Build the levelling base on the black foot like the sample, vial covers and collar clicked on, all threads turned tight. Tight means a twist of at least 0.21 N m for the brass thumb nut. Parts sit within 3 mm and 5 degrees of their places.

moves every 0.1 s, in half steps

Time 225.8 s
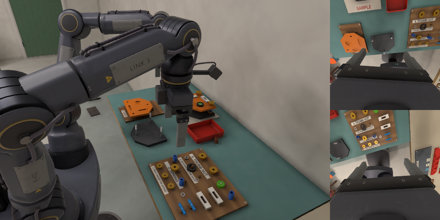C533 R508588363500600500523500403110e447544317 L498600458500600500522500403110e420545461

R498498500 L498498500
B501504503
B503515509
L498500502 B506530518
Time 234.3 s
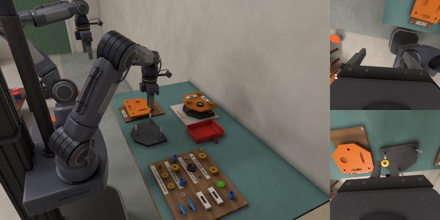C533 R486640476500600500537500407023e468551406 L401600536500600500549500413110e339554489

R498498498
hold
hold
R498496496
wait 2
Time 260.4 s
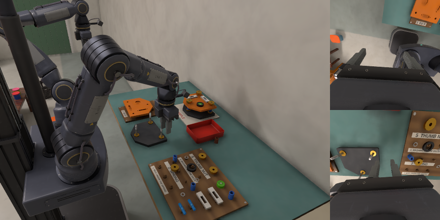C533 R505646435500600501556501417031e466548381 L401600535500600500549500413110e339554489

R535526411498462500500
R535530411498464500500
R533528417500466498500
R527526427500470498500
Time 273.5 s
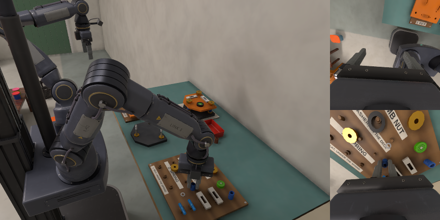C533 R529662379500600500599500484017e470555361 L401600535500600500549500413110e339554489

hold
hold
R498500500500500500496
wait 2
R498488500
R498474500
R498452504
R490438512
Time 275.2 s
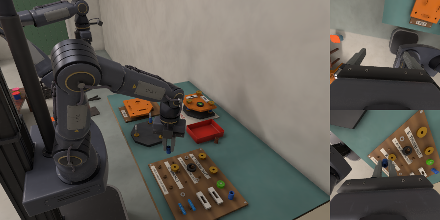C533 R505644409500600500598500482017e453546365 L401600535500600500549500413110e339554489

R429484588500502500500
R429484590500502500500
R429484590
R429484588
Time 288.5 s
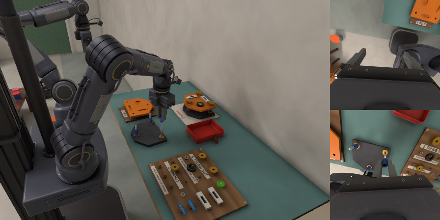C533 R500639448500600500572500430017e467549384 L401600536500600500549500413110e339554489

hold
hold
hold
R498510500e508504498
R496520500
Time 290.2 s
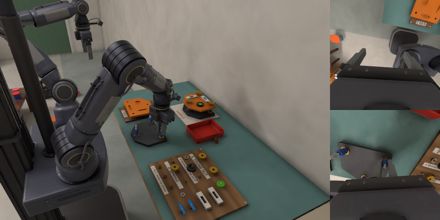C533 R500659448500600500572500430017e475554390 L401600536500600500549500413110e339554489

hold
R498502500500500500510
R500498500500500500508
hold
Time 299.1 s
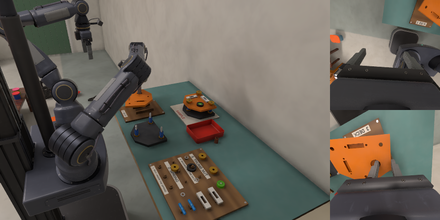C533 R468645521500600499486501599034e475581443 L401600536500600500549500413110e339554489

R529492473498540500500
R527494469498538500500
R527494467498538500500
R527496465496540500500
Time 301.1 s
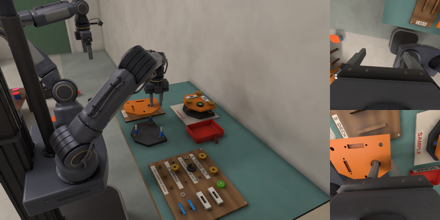C533 R493644482499600500597501525034e482562408 L401600536500600500549500413110e339554489

R506496450498540502500
R504496450500540502500
R504496450500538502500
R502494450500538502500e489484458
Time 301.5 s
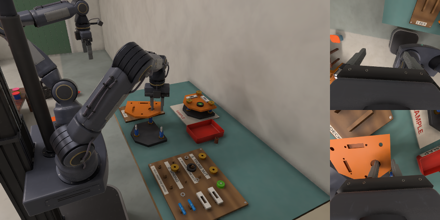C533 R494644473500600499600500496034e479557401 L401600536500600500549500413110e339554489

R500496450500540504500
R500496454500540502500
R498496454500540502500
R494494454502538502500
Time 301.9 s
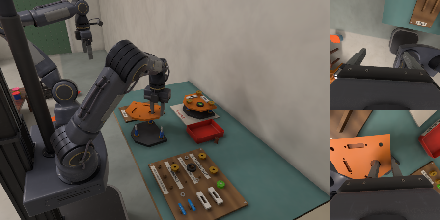C533 R494644463500600499595500468034e475554394 L401600536500600500549500413110e339554489

R494494452502540502500
R492494454502538502500
R490496456502540502500
R489496458502540502500
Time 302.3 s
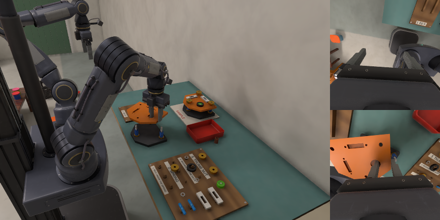C533 R493644454500600500582500442034e470550387 L401600536500600500549500413110e339554489

R487496460502538502500
R487496462502538502500
R485494461502538502500
R485492463502538502500
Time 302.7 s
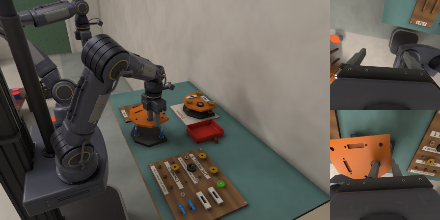C533 R491644446500600500562500422034e465548382 L401600536500600500549500413110e339554489

R485492467502536502500
R489502476502528502500
R492510488502514500500
R496508494
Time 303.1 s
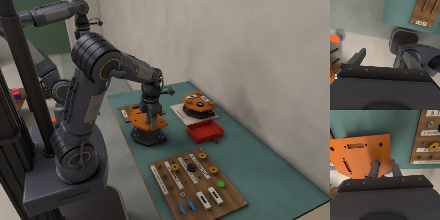C533 R489645441499600500546500411034e461547379 L401600536500600500549500413110e339554489

hold
hold
R500496500
R500498500504502500500
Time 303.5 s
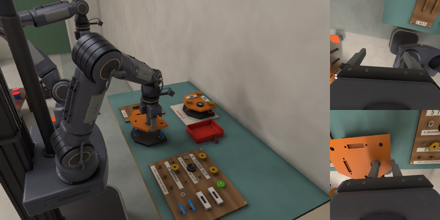C533 R489645441500600500546500411034e461547379 L401600536500600500549500413110e339554489

R500502502
R498506502504500498500
R498510502
R498510502
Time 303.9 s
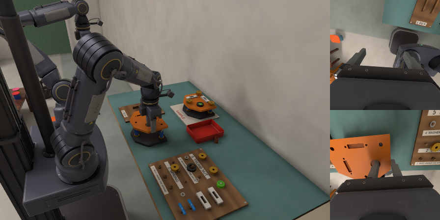C533 R489647441501600501545500411034e462547380 L401600536500600500549500413110e339554489

R500510500
R500510500
R498510500
R498512500
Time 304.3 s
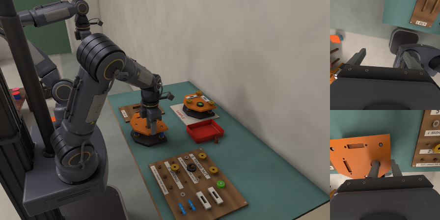C533 R489650441501600501546501411034e463547381 L401600536500600500549500413110e339554489

R498514500
R498514498
R498512498
R500510500
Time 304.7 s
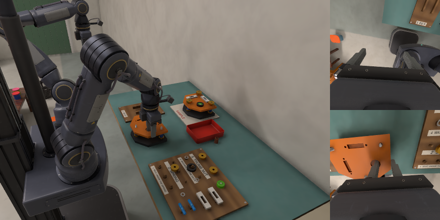C533 R489654441501600501545501411034e465548382 L401600536500600500549500413110e339554489

hold
R498500500
hold
hold
R498500498500500500510
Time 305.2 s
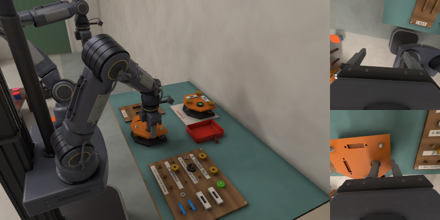C533 R489655441501600501545501411034e466548383 L401600536500600500549500413110e339554489

hold
hold
hold
hold
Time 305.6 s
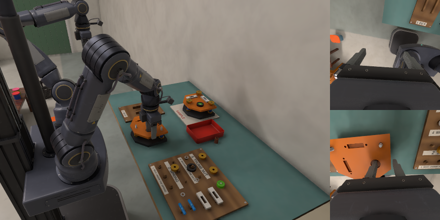C533 R489655441501600501545501411044e466548383 L401600536500600500549500413110e339554489

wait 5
R500500500
hold
hold
R500498500
hold
hold
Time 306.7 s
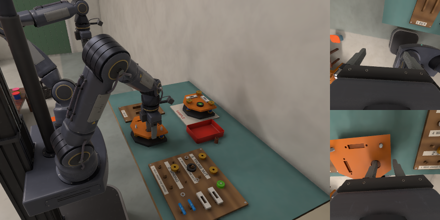C533 R489655441501600501545501411044e466548383 L401600536500600500549500413110e339554489

R498488498498500500500
R498474498
R502450494498500502500
R510438486500498502482
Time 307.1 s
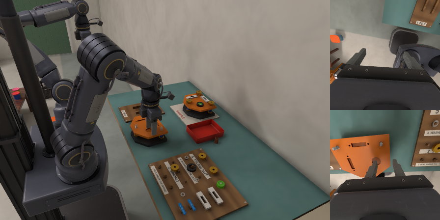C533 R489648441500600500546500411044e463547381 L401600536500600500549500413110e339554489

R533458459500494500500
R556492434500488500500
R571512416500484500500
R575516413500484500500
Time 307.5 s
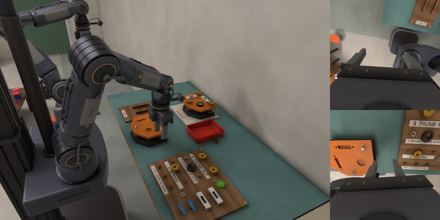C533 R501646428500600501553501415044e461547374 L401600536500600500549500413110e339554489

R571516414498484498500
R573518415498484498500
R573516417500484498500
R573516415500484500500
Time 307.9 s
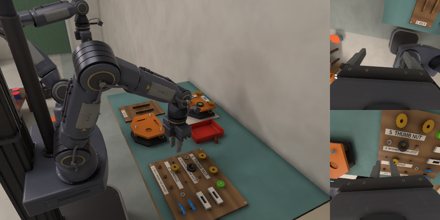C533 R516650411500600500562500422026e463549370 L401600536500600500549500413110e339554489

R571516414500482500500
R571516416498482500500
R565516422498484498500
R558514432500488498500
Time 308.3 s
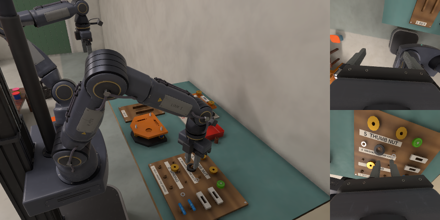C533 R530653394500600500571500430026e468552367 L401600535500600500549500413110e339554489

R538516455500492498500
R519518477
R504512492
R500502498500500500500
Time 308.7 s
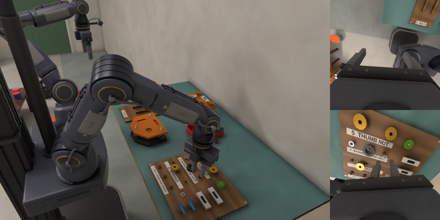C533 R534656389500600500573500431026e472555366 L401600535500600500549500413110e339554489

R498498500
hold
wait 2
R498498502
hold
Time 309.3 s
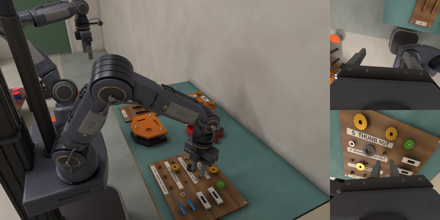C533 R534656390500600500573500431026e472555366 L401600535500600500549500413110e339554489

hold
hold
R498510500e506506494
R498524500
R500540498
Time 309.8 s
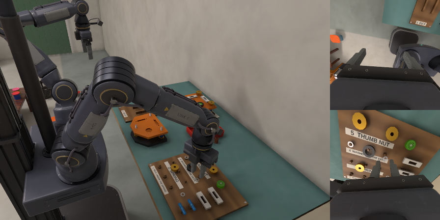C533 R534659390500600500573500431026e473556366 L401600535500600500549500413110e339554489

R500546500
R500538500
R498524500
R498510498
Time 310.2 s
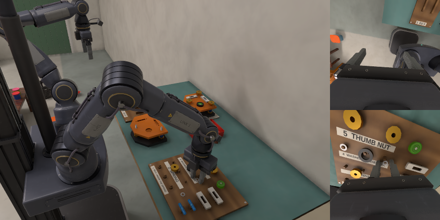C533 R534666390500600500573500432026e477559366 L401600535500600500549500413110e339554489

hold
hold
R498502498500500500485
hold
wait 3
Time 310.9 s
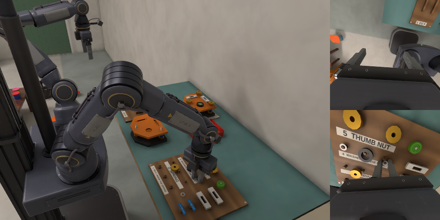C533 R534666390500600500573500431015e477559366 L401600535500600500549500413110e339554489

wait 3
R498502498500500500495
hold
hold
R498492500
R498478500
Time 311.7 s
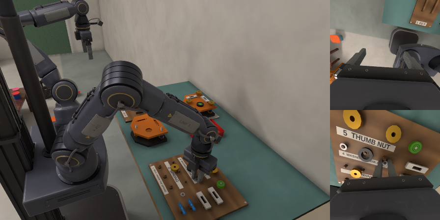C533 R534665390500600500573500431015e477558366 L401600535500600500549500413110e339554489

R498454502
R494438510
R481438533
R466450561
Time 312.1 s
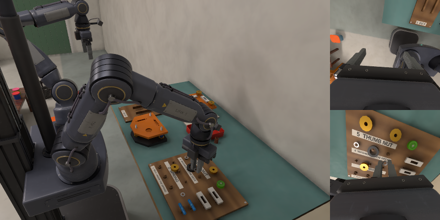C533 R531654394500600500573500431015e471555366 L401600535500600500549500413110e339554489

R453464582
R447476592
R445482594500502500500
R447482594
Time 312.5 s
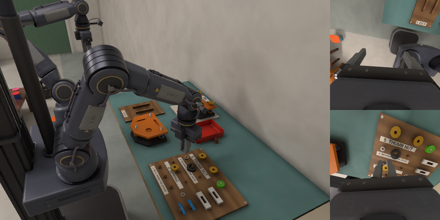C533 R521649413501600500572499431015e468551371 L401600535500600500549500413110e339554489

R447482596
R447484594
R445484594
R445484594500502502500
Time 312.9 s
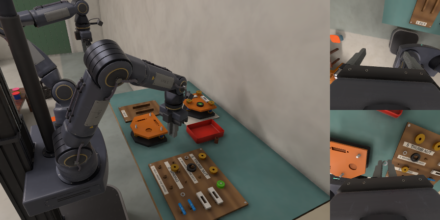C533 R510646433500600499572499431015e468550377 L401600536500600500549500413110e339554489

R447486594
R449486596502502500500
R447488594
R445486596
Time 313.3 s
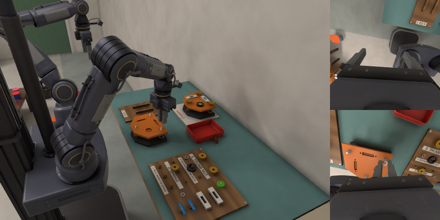C533 R499643452500600500571500430015e470550387 L401600536500600500549500413110e339554489

R445486596e512508558
R447488594500502500500e512510560
R451490586
R457492573
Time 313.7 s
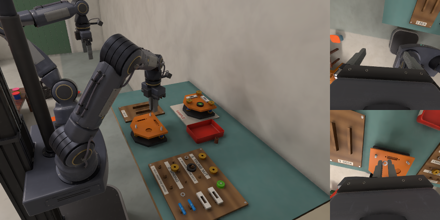C533 R489641471500600499571499429015e472552400 L401600536500600500549500413110e339554489

R470500549
R483508525
R494510508
hold
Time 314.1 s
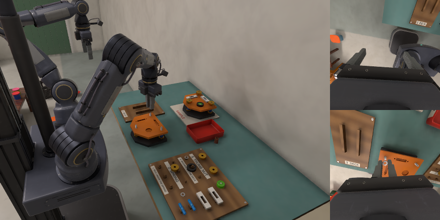C533 R486643477500600499571500429015e472553406 L401600536500600500549500413110e339554489

hold
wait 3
R500498496
hold
R500498496
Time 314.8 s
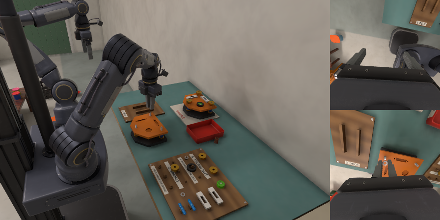C533 R486643476500600500571500429015e472553406 L401600536500600500549500413110e339554489

hold
hold
R498508496
R498518496
R500528496
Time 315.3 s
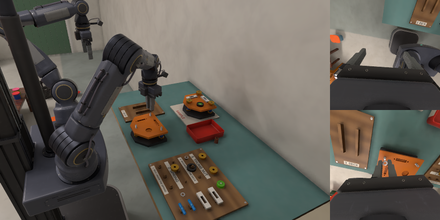C533 R486644476500600500571500429015e472554406 L401600536500600500549500413110e339554489

R500532498
R498526498
R498518498
R500516498
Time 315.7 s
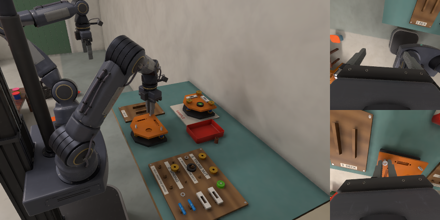C533 R486650476500600500571500429015e473555408 L401600536500600500549500413110e339554489

R500518498
R500516498
R500512498
R498506498
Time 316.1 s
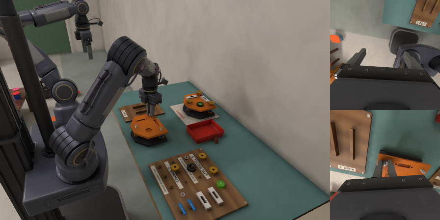C533 R486653476500600500571500429015e474556409 L401600536500600500549500413110e339554489

R498502498500500500510
R498500498500500500508
hold
hold
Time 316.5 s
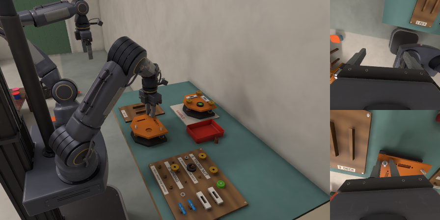C533 R486654476500600499571500429025e474556409 L401600536500600500549500413110e339554489

hold
hold
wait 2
R500486498
R500472496
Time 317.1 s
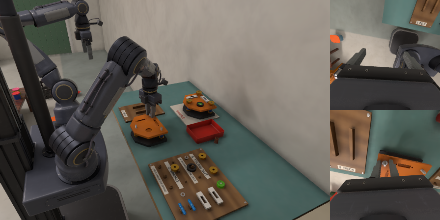C533 R486653476500600499571500429023e474556409 L401600536500600500549500413110e339554489

R502454486
R509446468502500500503
R520462435
R529490405
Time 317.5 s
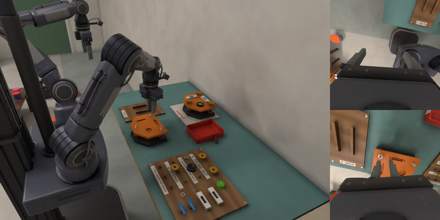C533 R488644470500600500571500429023e471552400 L401600536500600500549500413110e339554489

R534506391
R536506389
R536502389
R534500391
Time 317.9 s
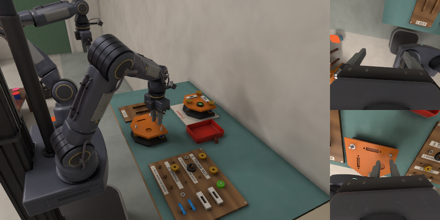C533 R495645447500600501571501429026e467549384 L401600536500600500549500413110e339554489

R534502391
R534504391
R536508391
R536510387
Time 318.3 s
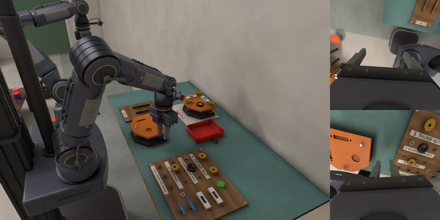C533 R503646425500600501571501429026e461547372 L401600536500600500549500413110e339554489

R534512391
R534514393
R536516391
R536516391
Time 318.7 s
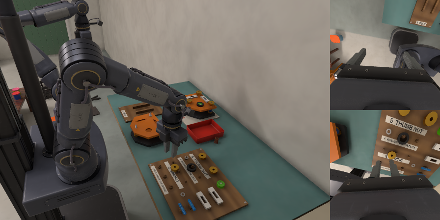C533 R510649403500600501571501429026e456547366 L401600535500600500549500413110e339554489

R536516391
R534516393
R532514399
R527514413
